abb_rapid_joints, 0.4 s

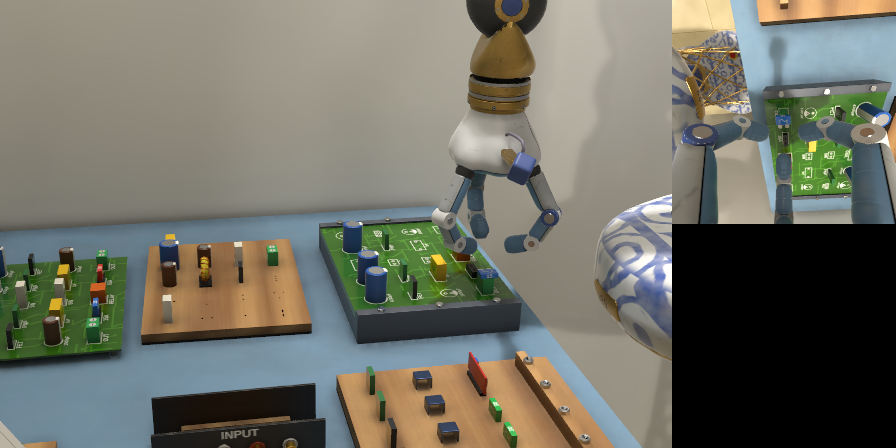R joints -27 10 -27 140 10 31 22, 350 6 77, 1 0 -100, 86 -50 0, 36, tips 0 -26 132, 22 13 132, -22 13 132. Torso joints 480. Base. Camera 604 848 455, -11 -92 -38, -99 11 1
MoveAbsJ [-26.5,10.3,-27.1,139.8,9.5,31.0,21.8], vmax, fine, tool0;
g_MoveTo 35.7;
Set_thumb [0.0,-26.2,132.5];
Set_index [22.4,12.6,132.2];
Set_middle [-22.3,12.7,132.5];
Set_torso [479.8];
Set_base [0.0,0.0,0.0];

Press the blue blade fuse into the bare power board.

MoveAbsJ [-27.7,7.5,-28.0,139.0,6.6,34.1,24.6], vmax, fine, tool0;
Set_thumb [0.0,-26.1,132.5];
Set_index [22.5,12.7,132.1];
Set_middle [-22.5,12.9,132.6];
Set_base [-0.1,0.1,0.0];
